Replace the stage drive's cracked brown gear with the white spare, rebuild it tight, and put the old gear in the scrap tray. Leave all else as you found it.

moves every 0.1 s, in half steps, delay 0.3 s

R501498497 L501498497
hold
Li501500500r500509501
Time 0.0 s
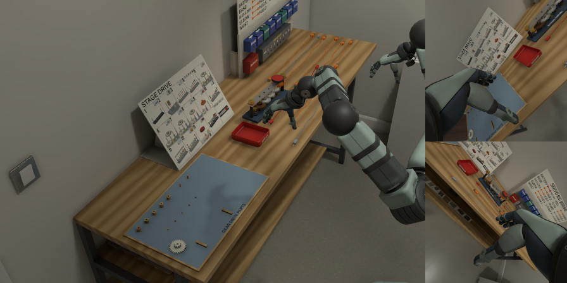C538 R649743647500600500418500557080t513490603i518589604m503590605r489590602e650668582 L544741581500600500582500443081t513510603i518411604m503411605r489410602e572683501

Lm501500500r500536496
Li502500500m502500500r502554473
Lr502544457
Lr502520462
hold
Lr500501494
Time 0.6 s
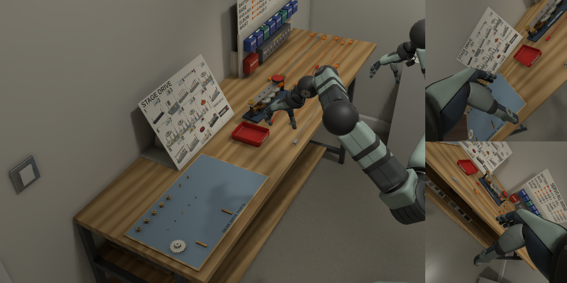C538 R649743647500600500418500557080t513490603i518589604m503590605r489590602e650668582 L544741581500600500582500443081t513510603i519411604m504411605r489447597e572683501

Lr500500496
Lr500499497
Ri501500500r500491501
Rm501500500r500464495
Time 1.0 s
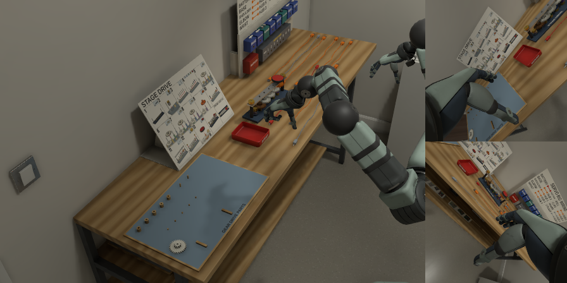C538 R649743647500600500418500557080t513490603i518589604m503590605r489590602e650668582 L544741581500600500582500443081t513511603i520411604m505411605r491467559e572683501

Ri502500500m502500500r502446473
Rr502457456
Rr502481461
Rr501497479
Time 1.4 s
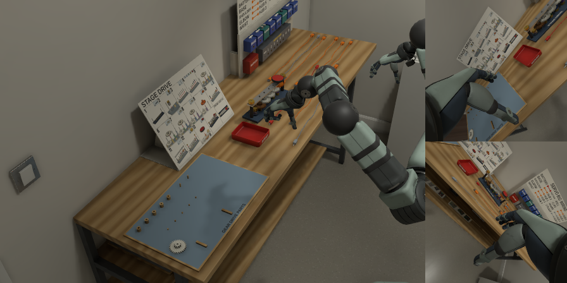C538 R649743647500600500418500557080t513490603i518589604m504590605r489576603e650668582 L544741581500600500582500443081t513511603i520411604m505411605r491466556e572683501

hold
Rr500500497
R500492496 L500494496
R500478496e498482501 L500480496e498484501
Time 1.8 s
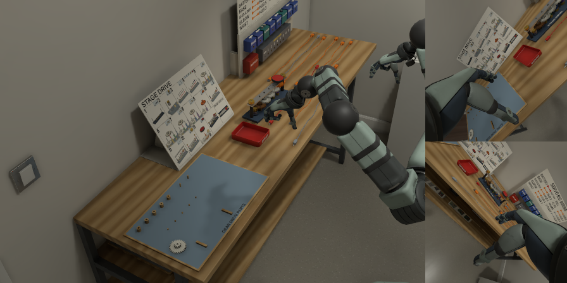C538 R649743647500600500418500557080t513489603i520589604m505590605r491534558e650668582 L544741581500600500582500443081t513511603i520411604m505411605r491466556e572683501

R501462497e498464501 L500462496e498466501
R501454497e499456503 L503454496e499456503
R503458496e497458504 L503458496e499460503
R501468497e495468504 L501468497e497468504
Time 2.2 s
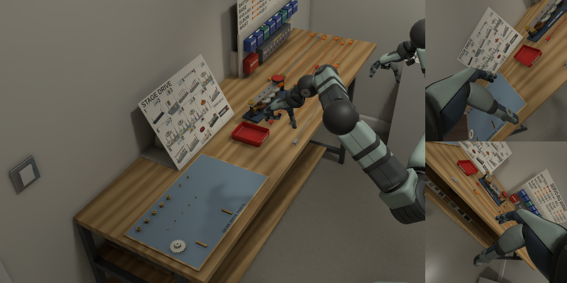C538 R649741646500600500418500557080t513489603i520589604m505590605r492534556e650666582 L544740581500600500582500443081t513511603i520411604m505411605r491466556e572681501

Le497486504
R499496498
hold
hold
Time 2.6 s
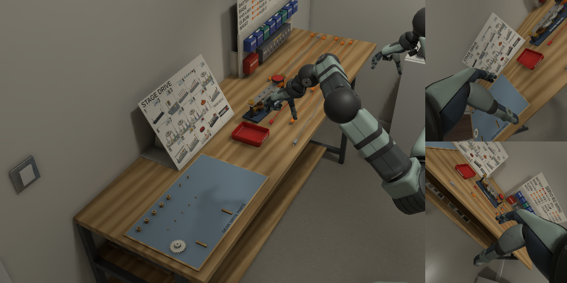C538 R649733646500600500418500557080t513489603i520589604m505590605r491534555e650658582 L544731581500600500582500443081t513511603i520411604m505411605r491466556e571672501

R502496495
hold
B504496500
L501498497 B512488501
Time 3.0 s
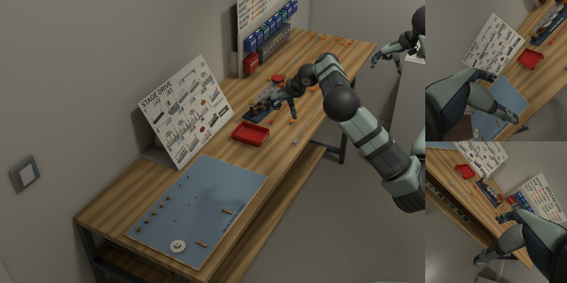C538 R649733647500600500418500557080t513489603i520589604m505590605r491534555e650657582 L544731581500600500582500443081t513511603i520411604m505411605r491466556e571672501

B521479502
B528471503
B535464503
B540459504
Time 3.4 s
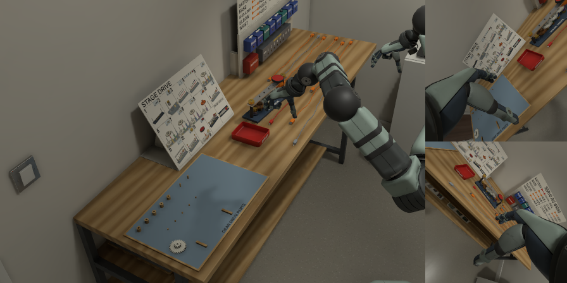C538 R648732648500600501418500557080t513489603i520589604m505590605r491534555e650657585 L543730582500600501582501443081t513511603i520411604m505411605r491466556e571672504

B543456504
B545454504
B546454504
B545455505
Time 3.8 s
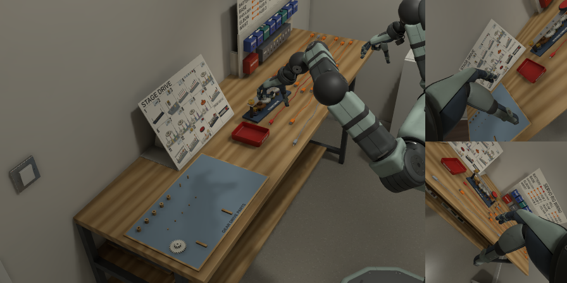C538 R643733670500600500417500556080t513489603i520589604m505590605r491534555e645657606 L539731603500600500583500444081t513511603i520411604m505411605r491466556e567672524

B542457504
B537462503
B532468503
B524475503
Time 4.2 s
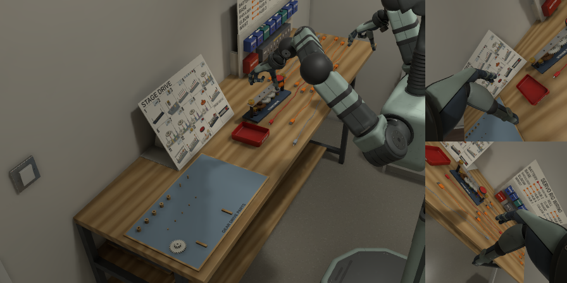C538 R636733697500600500416500555080t513489603i520589604m505590605r491534555e639657632 L533730629500600500583500445081t513511603i520411604m505411605r491466556e562672549

B516483502
B508492501
hold
hold
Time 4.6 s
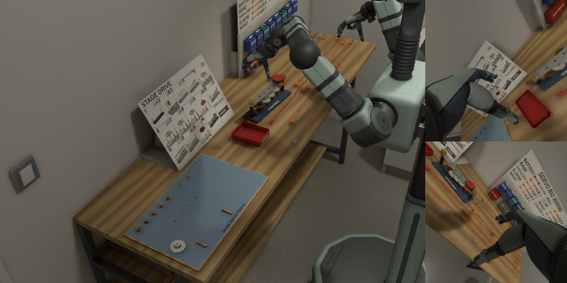C538 R631733717500600500416501554080t513489603i520589604m505590605r491534555e634657651 L528731648500600500584500445081t513511603i520411604m505411605r491466556e558672568

hold
hold
hold
hold
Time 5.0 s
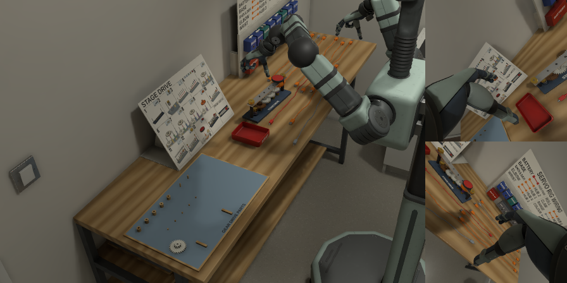C538 R630732718500600500416500554080t513489603i520589604m505590605r491534555e634657654 L527730649500600500584500446081t513511603i520411604m505411605r491466556e558672570

hold
hold
hold
R471512494500498500500t500501500i500497501m500499500 L506518517500510500500t500499500i500503501m500501500
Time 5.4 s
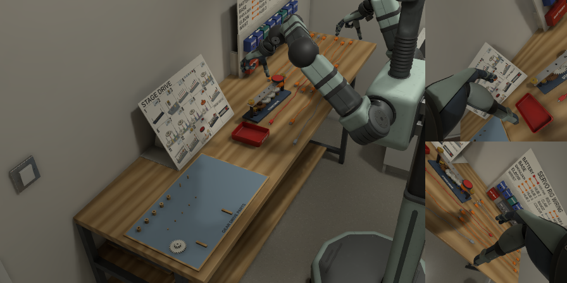C538 R630733719500600500416500554080t513489603i520589604m505590605r491534555e634657655 L527731650500600500584500446081t513511603i520411604m505411605r491466556e558672571

R438526492500496500500t500504501i500493501m500496500 L511540541500520500500t500496501i500507501m500504500
R415536489500494500500t500504501i500493501m500495500 L511558561500528500500t500496501i500507501m500505500
R404540488500492500500t500507501i500495500m500495500 L513566569500532500500t500493501i500505500m500505500
R400540486500492500500m500495500 L517568569500534500500t500493501i500504500m500505500
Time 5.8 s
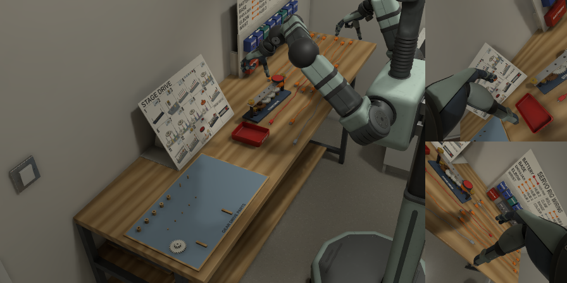C538 R628733718500600500415500553080t513490603i520588604m505589605r491534555e632658655 L528732651500600500582500443081t513510603i520412604m505411605r491466556e557673572

R404540484501492502500t500506501i500498500m500498500 L519564568503536501500i500504500m500505500
R404538484501492502500t500520501i500490501m500490500r500500498 L519564568503536501500t500496500i500505500m500505500
R404538484503492501500t500501500i500499500m500499500r501500500e446544488 L518566567502534499500t500497500i500504500m500505500
R400542486502492499500t500496499i500503500r500500501e456538492 L517570563500532500500t500497500i500504500m500505500
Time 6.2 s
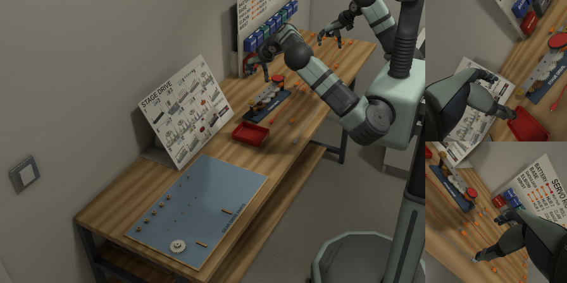C538 R608742717501600499413501549072t513497605i520581605m505583605r491534555e621663653 L531746666500600499567499426072t513503605i520420605m505417605r491466556e556681581

R400544486500492500500m500503500r500500501e479522503 L512570552501526502500t500497500i500504500m500505500
R403540487501492502500e495510513 L508566531503516501500t500497500i500504500m500505500
R405538486501492502500e492516520 L507556510t500497500i500504500m500505500
R406538485501492502500e487524524 L504532498t500497500i500505500m500505500
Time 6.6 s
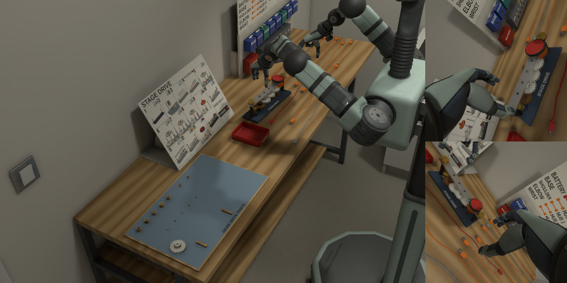C538 R586751714501600500410501543063t513503605i520578606m505580605r492534555e611671650 L535761681500600499546499411062t513499605i520425605m505423605r491466556e557693593

R411542485503492501500e485530529 Lt500497500i500505500m500505500
R435548489e486530531 Lt500497500i500505500m500505500
R463550493501498502500 L501498497t500497500i500505500m500505500
R487532495 Lt500497500i500505500m500505500
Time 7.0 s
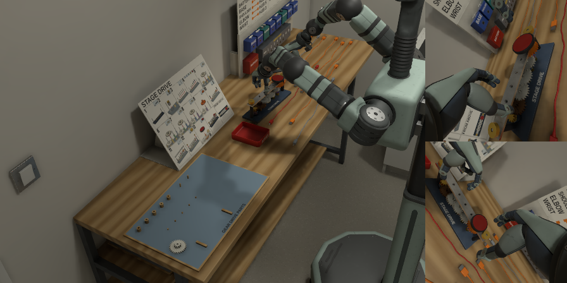C538 R564761712500600500407500538069t513499604i520581606m505581605r492534556e609674653 L536772686500600500540500408053t513495605i520430605m505429605r491466556e557702597

Lt500496500i500505500m500505500
Lt500496500i500505500m500505500
Lt500496500i500505500m500505500
Lt500495500i500505500m500505500
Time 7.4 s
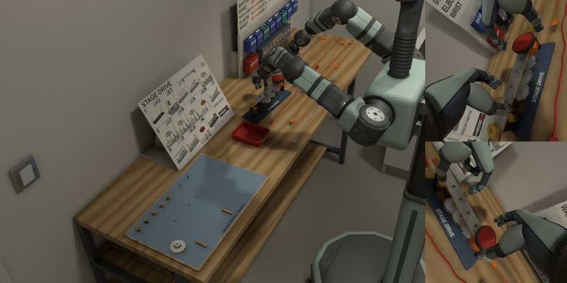C538 R554770711500600500406500535069t513499604i520581606m505581605r492534556e606680658 L536773686500600500540500408044t513492605i520437605m505435605r491466556e557702597

Lt500495500i500505500m500505500
L500498496t500495500i500506500m500505500
L502498495t500494500i500506500m500505500
R503496496 Lt500494500i500506500m500505500
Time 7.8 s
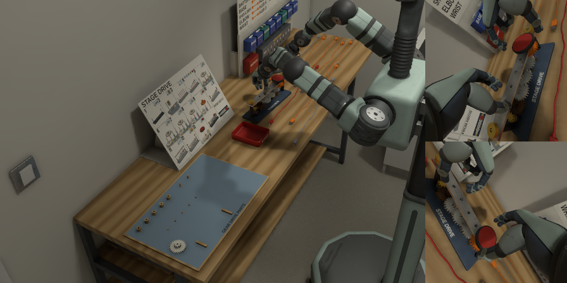C538 R555770711500600500406500535069t513499604i520581606m505581605r492534556e606680658 L536773686500600500540501408033t513487605i520443605m505441605r491466556e557702597

Lt500494500m500505500
Lt500494500m500505500
L500498496t500494500
Lt500494500
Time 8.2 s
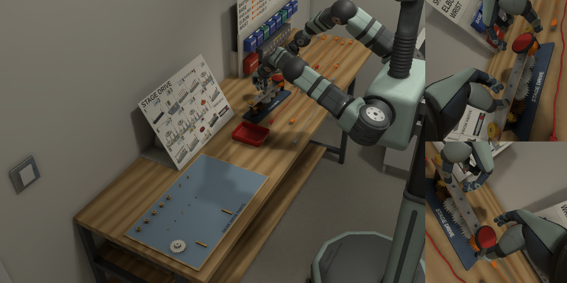C538 R555770711500600500406500535069t513499604i520581606m505581605r492534556e606680658 L536773686500600500540500408020t513481605i520450606m505448605r491466556e557702597

Ri500501500 Lt500494500
R502508499t500503500i500498500m500496500 L503506496t500494498i500503499m500502499r500500499
R502526504502504499500i500497500 L503520496t501487495i499507497m500506497r500500498
R502538504502506499500t500503500 L502528499t499499500i501500500m500499500r501500500
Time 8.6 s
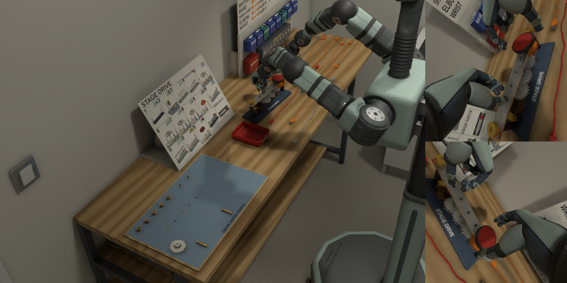C538 R555770711500600500406500535069t513499604i520581606m505581605r492534556e607679658 L536773686500600500540500408009t513474605i520452606m505452605r491466556e557702596

R500542500t500502500i500501500m500499500 L500526500i500497501m500498501r500500501
R501532497t500510500i500497500m500495499r500500499 L501518497t499504502
R501512497500500500500t499500500i500500499m500499500r499500500
Rt500502500i500500499m500499500r500500501 Lt500502501
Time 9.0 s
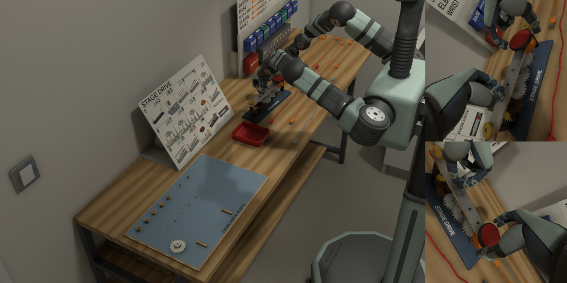C538 R555775712500600501407500537064t513501605i520578606m505577605r492534556e605682659 L536776686500600500540500408000t513465602i519456604m505456604r492466555e557704597

R500498500t500495500i500500499m500502501r500500501 Lt500503501i501499500
Rt500497500i500499500m500502500 L502510495m500499500
Lt500504501
Rt500502500i500496501m500498500 Li500499501
